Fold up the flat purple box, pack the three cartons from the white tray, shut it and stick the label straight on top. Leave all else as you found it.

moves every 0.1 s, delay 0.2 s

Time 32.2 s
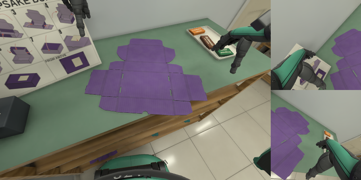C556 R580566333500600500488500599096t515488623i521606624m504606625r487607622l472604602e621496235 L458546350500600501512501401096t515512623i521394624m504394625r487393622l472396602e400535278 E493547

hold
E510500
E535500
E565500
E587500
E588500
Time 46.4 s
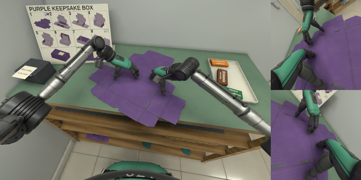C553 R528612347499600502456498590096t516487623i521606624m505607626r487607622l472604602e598577264 L486612360502600501400502491096t515513623i521394624m505393625r487393622l472396602e423573288 E503547

R513506516498493499500m497499500 L509505502499491502500m498499500
R511506513498493499500 L508506502499492502500
R508505509498495499500t499502501m498498501 L505506501499494502500
R506505506m499497501 L503505500m499500500
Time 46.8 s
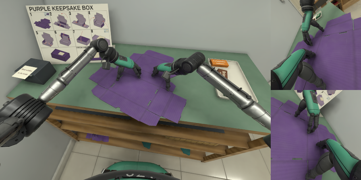C553 R532613353499600501445498583096t516487623i521606624m504609625r487607622l472604602e599575267 L490612360502600501403502478096t515512623i521394624m504393625r487393622l472396602e423574287 E503547

R504502504498499499500m499497501 L502502501
R503498503t498502500m499496501 L502498501499499501500
R502490502 L501490501e497494504
R501482501t500499500 L500481500t500501500m500500501
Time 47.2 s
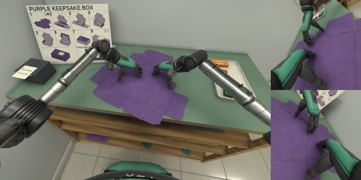C553 R534612355499600501440499580096t516488623i521606624m504609625r487607622l472604602e599573268 L491612360501600501404502473096t515512623i521394624m503393625r488393622l472396602e423575286 E503547

R500478499m501500500 L499478499m501501500
R500480499m501501500 L499481499
R500489500 L500489500
hold
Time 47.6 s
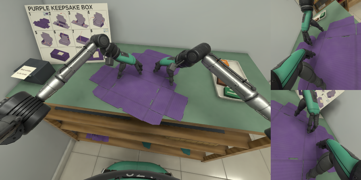C553 R535606355500600500440500580096t515488623i521606624m503605626r487607622l472604602e599571269 L491605359501600501404501472096t515512623i521394624m503393626r488393622l472396602e421572287 E503547

R500500500
hold
L500499500
hold
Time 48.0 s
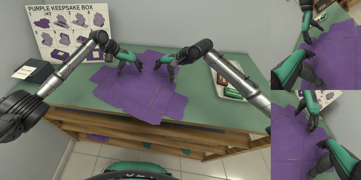C553 R535603355500600499440501580096t515488623i521606624m504606626r487607622l472604602e599571269 L491603359501600500404501472096t515513623i521394624m504394625r488393622l472396602e421571287 E503547

hold
L500499500
hold
hold
hold
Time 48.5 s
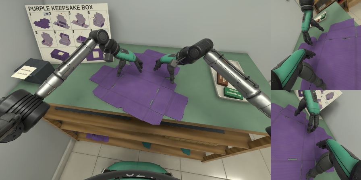C553 R535603355500600499440500580096t515488623i521606624m504606626r487607622l472604602e599571270 L491602360501600501404501472096t515513623i521394624m504394625r487393622l472396602e422571288 E503547

Lm500501500
Li498500500m500515500r500508501l500502501
Li496500500m501547485r500538496l502520507
Li495500500m502554465r502562471l505551498
Lm502539454r502551451l507561471
Li498500500m502515466r503523453l505538452
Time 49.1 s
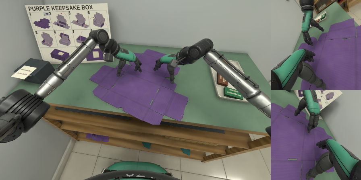C553 R535603355500600499440500580096t515488623i521606624m504606626r487607622l472604602e599571270 L491602360501600501404501472085t515512623i518395624m504430617r487422620l473410608e422571288 E503547

Ll502512465
Lm500501495l500499484
Lr500500498
Rm500499500 Lr500500499l500499497
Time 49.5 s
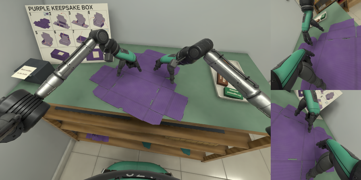C553 R535603355500600499440500580096t515488623i521606624m504606626r487607622l472604602e599571270 L491602360501600501404501472072t515512623i515395624m506456575r490460568l479462563e422571288 E503547

Ri498500500m500483499r500492501l500499501
Ri496500500m501455485r500462496l502480507
Ri495500500m502444461r502438471l505448498
Rm502462454r502449450l507439471
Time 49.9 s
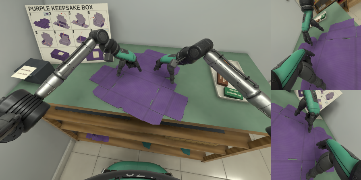C553 R535603355500600499440500580096t515488623i520606624m504593625r487600622l472603603e599571270 L491602360501600501404501472072t515513623i515394624m506456574r490460566l478461560e422571288 E503547

Ri498500500m502485467r503477453l505462452
Rl502489465
Rl500501484
Rr500500498
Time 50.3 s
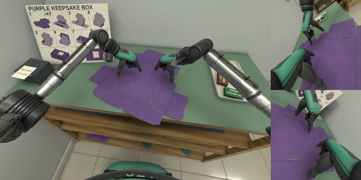C553 R535603355500600499440500580071t515488623i515605624m506544577r490540571l479538568e599571270 L491602360501600501404501472072t515513623i515394624m506456574r490460566l478461560e422571288 E503547

R491499503499501500500t500505501i500495501r500500499l500500497 L491500501500502499500t500495502i500505502
R475500510498501499500t500510501i500489501 L475500504500504497500t500489502i500511502
R460500516496501497500t500513501i500488501e467497530 L459500506500507495500t500489501i500511501
R449500520495501496500t500511498i500487494e456493536 L447501508501509494500t500489499i500512496
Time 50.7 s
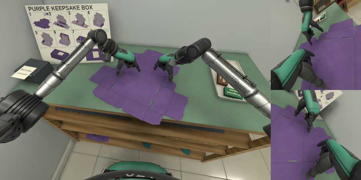C553 R532603356500600499441501581066t515491624i515601625m507543575r490540567l478539560e598571271 L488602360502600501403502474068t515510624i515398625m506456574r490460566l478461560e421571288 E503547

R445500522494502496500t500511493i500487487e447489537 L442501509501510493500t500491495i500510491
R444500522494502496500t500512485i500491487 L442500509501510493500t499490489i500512484
R444500522495502496500t501509486 L443499508501510493500t500490485i500504492
R444501522495502496500t500503497i500498499m500500499 L443500508501510493500t500495491i500503494
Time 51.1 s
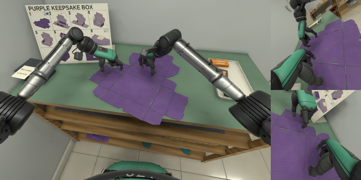C553 R511604364506599490443512581039t515508620i515582615m507543575r490540566l478539560e580568284 L467602363511599501402511487043t516494622i515416619m506456574r490460566l478461560e413570285 E503547

R455510518496502497500t500505500i501492496m500500497r500500497l501501498 L453509507501508494500t500498498
R474524509498501498500t500501499i500499500m499500500r500500499l501500500e465487506 L470523505500505497500t500497501i501505497m500500499r500500498l501500499
R491530503t500504497i500498500m500500499r500500499l500500499e487496501 L488529502500503499500t500499499i500500501m501500500r500500499l501500500
R500524502t500505497i500497500m500500497r500500497l500500498e497499500 L499524500t500497498i500502500m500500499r500500499l500500499
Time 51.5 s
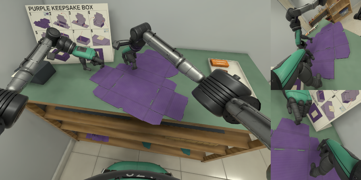C553 R490606372511598482446521581028t516516612i516575609m507543573r490540565l479539558e553559294 L445605366521598501402521499033t515487611i516421610m506456574r490460566l478461560e411565287 E503547

R501515500 L502515499t500495498i500504499m500500497r500500497l500500497
Rm500500497r500500497l501501497 L501507498
R500504499t500494500i499507500m500500504r500500502l500500502 Lm500500497r500500497
Ri499508500r500501504l500499503 Lt500504499i499495500m500500503r500500502l500500502
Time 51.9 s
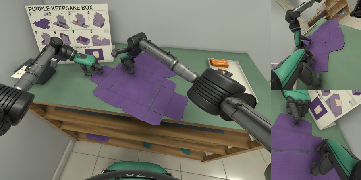C553 R489615373511598483446520582022t516521608i516573609m506543570r490540562l479539556e549557295 L444614366522598500402522501026t515482609i516425609m506456572r490460563l479461557e414565289 E503547

Ri499510500 Lt500505499r500500502l500501502
Ri499508501r500500502l500500502 Lr500500502l500500502
Ri499508501 L500500501r500500502l500500502
L500502501
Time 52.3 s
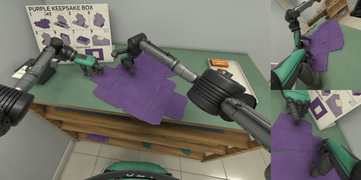C553 R489615373511598483446520582031t516515608i516578607m506543574r491541566l479539559e549558295 L444614366521598500402521501031t515485608i516421609m506456574r490460564l479461558e414565289 E503547

L502502497500497500500
Ri499506502 L504502490500493500500
Ri499505503 L505502484499491500500
Ri499505503 L507501482499489500500
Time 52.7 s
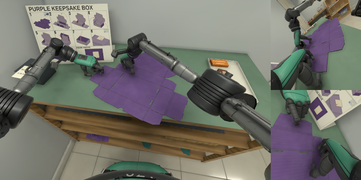C553 R489615373511598483446520582031t516515608i516580607m506543575r491540566l479539560e549558295 L444615366521598501402521498032t515485608i516421609m506456574r490460566l478461560e413566288 E503547

L508501483500488499500t502500501
Ri499504503 L509501483500488499500
L510501483499488499500
Ri499503503 L511502484499488499500e483505474
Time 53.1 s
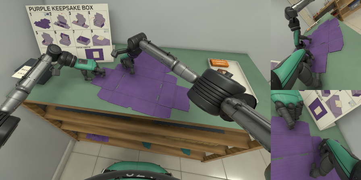C553 R489615373510598483446520582032t516515608i516581608m506543575r491540566l479539560e549558295 L447615359520598505404521483032t514485608i516421609m506456574r490460566l478461560e405573275 E503547

L509502488500490499500t502500500
Ri499503502 L505502494
Ri499503502
Lt502501500
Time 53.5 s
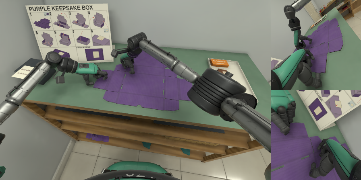C553 R488614373510598484446519582032t516515608i515580609m506543575r491540566l479539560e549558295 L451614353520598508408521468032t515485608i516421609m506456574r490460566l478461560e398576265 E503547

Ri499503502 L501502500499500500500t502501500
Ri499503502
hold
hold
R505495497 L499492500t502506508i499494508
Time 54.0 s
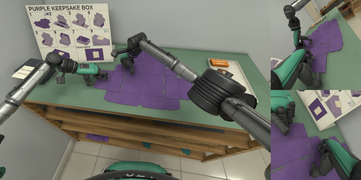C553 R488614373510598484446519582032t516515608i515580609m506543575r491540566l479539560e549558295 L451614353519598507408521468032t515486608i516421609m506456574r490460566l478461560e398576264 E503547

R508485495 L498482501t502512515i499489517
R511477491500501500500i500499500e525498502 L499476503500500500500t501515514i500488514
R514476485502502501500i501497498 L502477503500502501500t499513507i501491506
R521483476505503503500 L508480504500504502500t501507502i501493501
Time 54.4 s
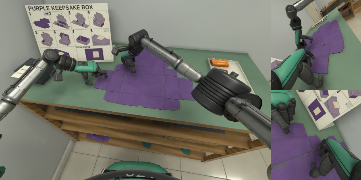C553 R490610371511598483446520582033t516515608i515583611m506543575r491540566l479539560e552558294 L450610353520598507408521468047t517495620i514410623m506456574r490460566l478461560e397575264 E503547

R526491467507504505500 L514483507499506503500t499503501
R529495462508505505500 L518486509499507504500t498501500
R527496460508506505500 L520488509499507505500
R520497459508510504500 L521490507500507504500
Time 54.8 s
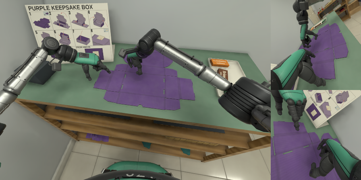C553 R501603359504600493451508587032t516515608i516580609m506543575r491540566l479539560e578564288 L455601356516599505405517475062t516505625i515401626m506456574r490460566l478461560e400571272 E503547

R511498459508513504500 L523491505501507504500
R502499461507516503500 L530493503502508505500
R495500463506518502500e503512488 L540495500504510505500
R490500467506519501500 L546498497505511505500
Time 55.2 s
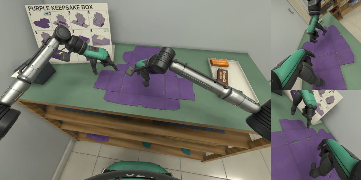C553 R507603344499600505464495593032t516515608i516580609m506543575r491540566l479539560e590569279 L464597358510599504402511484062t515505624i515401626m506456574r490460566l478461560e405570279 E503547

R487500469506519500500 L548500495506511505500
R485500470505519500500 L549500494507511505500
R485500471505519501500 L548500494507511505500
R487500475504517501500 L542500495506509504500
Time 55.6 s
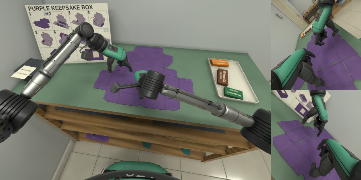C553 R502603331500599514491486599032t516515608i516580609m506543575r491540566l479539560e587575275 L483597357503599510400503501062t515505624i515401626m506456574r490460566l478461560e415569286 E503547

R490500479503514500500 L533500496505507503500
R494500488502508500500 L519500497503504502500
L506500499501502500500
R499500500
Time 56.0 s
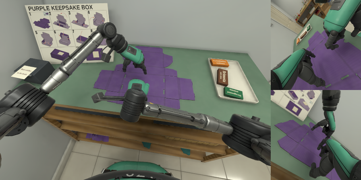C553 R498602321502598520514480597032t516515608i516580609m506543575r491540566l479539560e577581275 L499597356499598518401497514062t515505624i515401626m506456574r490460566l478461560e425569291 E503547

hold
hold
hold
R501512500e503500498 L500512499
R501525501e506502495 L500525499
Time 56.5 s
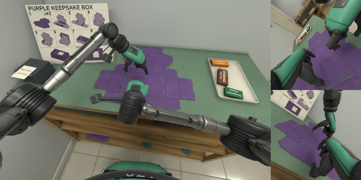C553 R497603321502598520514480597032t516515608i516580609m506543575r491540566l479539560e576582274 L500597356500598518401497515062t515505624i515401626m506456574r490460566l478461560e426569291 E503547

R501527501 L500529499
R501522501 L500525499
R500516502 L500519498
R501511504 L500515497
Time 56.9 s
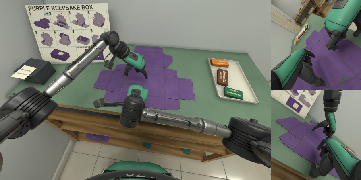C553 R498610321503598520514480597032t516515608i516580609m506543575r491540566l479539560e577583273 L500605355500598518401497515062t515505624i515401626m506456574r490460566l478461560e426571289 E503547

R501505508 L500512497
R502503511 L499512497
R502503509
Rt500499501 L500511500
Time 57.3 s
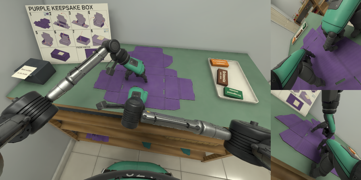C553 R498615323502598520514480597031t515515608i516580609m506543575r491540566l479539560e578584272 L500611355501598518401498515061t515505624i514401626m506456574r490460566l478461560e427574288 E503547

Li503501500
Rt500499501 Lt500499500i503501500
Li504501500
R501503503
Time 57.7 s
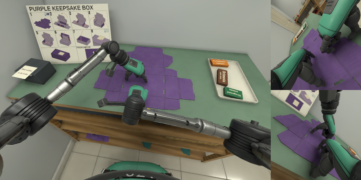C552 R498615325502598520514480597032t516515608i516580609m506543575r491540566l479539560e578583273 L500612355502598519401499514062t515506624i513401625m506456574r490460566l478461560e426574288 E503547

R501502504 Li505501501
R502502504 L500511500499500503500t500498501
Li505501501
Lt500498501i505502501
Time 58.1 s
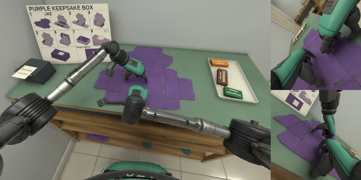C553 R498615325502598520514480597033t515514608i516580609m506543575r491540566l479539560e578583273 L500612355502598519401499514062t515506624i513401625m506456574r490460566l478461560e426574288 E503547

hold
Lt500498500i505502501
R502502505 L499515498t500497500i506502501
R502501507t500501501 L499518496
R502499507 L499518496i506502502
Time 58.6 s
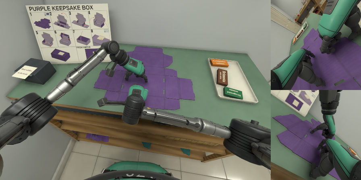C553 R498615325502598520514480597033t516514608i516580609m506543575r491540566l479539560e578583273 L500612355502598519401499514062t515506624i514401625m506456574r490460566l478461560e426574288 E503547

R502497507
R502495506t500503499 L500518497i508502502
R502494506t500505498 Lt503496501i508502501
R502493507
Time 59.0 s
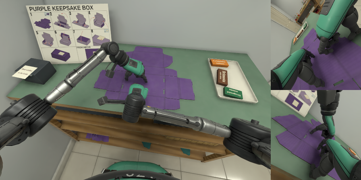C552 R498614326502598520514480597035t516511610i516580609m506543575r491540566l479539560e578583274 L500612355502598520401500513062t513506624i513401626m506456574r490460566l478461560e426575287 E503547

R502491508t499506497 Lt502494501i504502501l500500499
R502491509t499507497 Lt502492502i502506502m500500497r500500497l501500497
R502491510t499507496 Lt502494501i502504501
R502491511t499508496 Lm500500497r500500497l501500497
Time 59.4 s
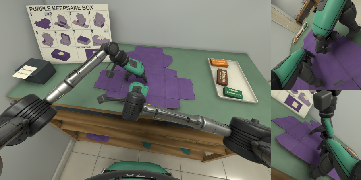C552 R498611327502598520514480597035t516511610i516580609m506543575r491540566l479539560e578583274 L500612355502598520401500513062t512506624i512401625m506456574r490460566l478461559e425575287 E503547

R503491511t499508496 Lt504490502i504507502m500500497r500500497
R503492510t499505498e501494506 Lt505490502i504509502m500500497l500500498
R501495504t500498501 L499517499t504492502i504506502m500500497r500500497l500499498
R501496494t500496502 L499518501t504494502i504505502m500500497r499499498
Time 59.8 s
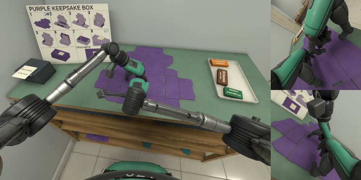C553 R499608329502598520514479597028t515519606i516580609m506543575r491540566l479539560e577582275 L500612354502598520401499514062t511505624i511401625m506456570r491460562l479461556e425575287 E503547

R503497484 L500518503i504504502l500499499
R514503482 L500518503m500500501
R525508485 Lt503491502i503507502m500500501r500499500
R534513488e535496481 L499518502t503485502i503513503m500500499r500499499
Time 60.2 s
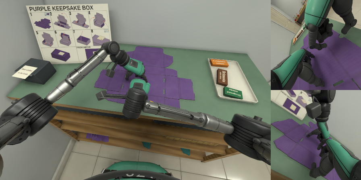C552 R500606325502598521514479597031t515515608i516580609m506543575r491540566l479539560e578581276 L501612355502598519401499514062t512505624i512402625m506456566r490459559l479460554e426575288 E503547

R538515490e539492479 Lt502479502i503518503m500500497r500499498l500499499
R535516495e535491479 Lt502478502i503519503l500499498
R528516499e526492483 Lm500499498r500499498
R515510501 Lt503481501i503517502m500499498
